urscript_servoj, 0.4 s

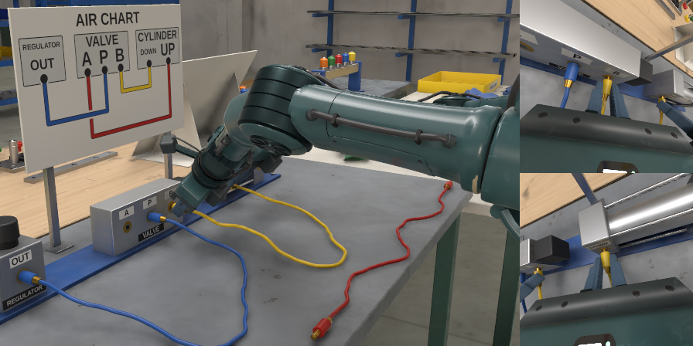R joints 70 32 -68 69 -126 56 -139, 701 -204 57, 64 14 -76, 0 -98 -18, 14. L joints 96 0 -123 55 -106 31 -94, 700 -36 57, 68 -25 -69, 0 -94 34, 14. Torso joints 360. Base. Camera 46 796 433, 49 -83 -29, -86 -51 0
servoj([1.2172, 0.5667, -1.1788, 1.2125, -2.2000, 0.9838, -2.4290]) # right
rq_move(222) # right
servoj([1.6765, 0.0015, -2.1514, 0.9673, -1.8553, 0.5415, -1.6430]) # left
rq_move(223) # left
set_torso([0.360])
set_base([0.000, 0.000, 0.0000])

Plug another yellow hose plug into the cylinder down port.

servoj([1.2364, 0.4968, -1.1775, 1.0679, -2.1871, 0.9260, -2.4905]) # right
rq_move(255) # right
servoj([1.6157, -0.0439, -2.1210, 0.7922, -1.7708, 0.5214, -1.8033]) # left
rq_move(254) # left
set_base([0.000, 0.000, -0.0003])
